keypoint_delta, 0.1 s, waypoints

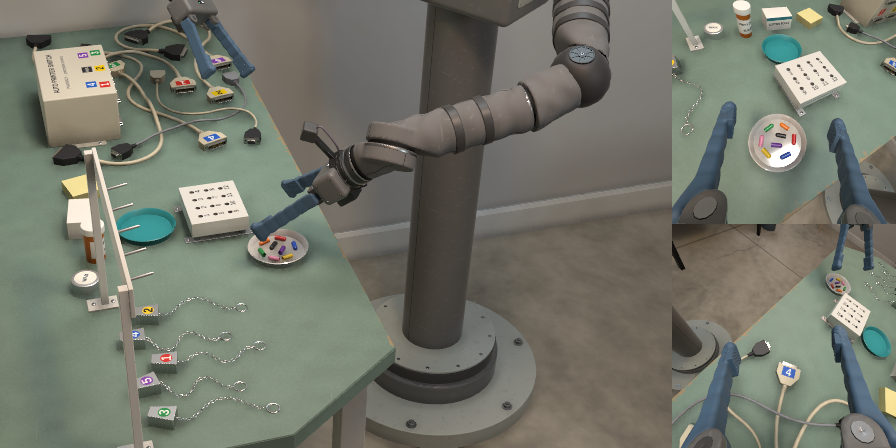R -181 980 1941, 51 62 -59, -46 -38 -80, 124. L -71 1040 1554, -73 64 24, 31 0 95, 124. Camera 1128, 2 57 82, 100 -3 0

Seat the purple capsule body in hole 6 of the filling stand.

L499498503496513455510494536
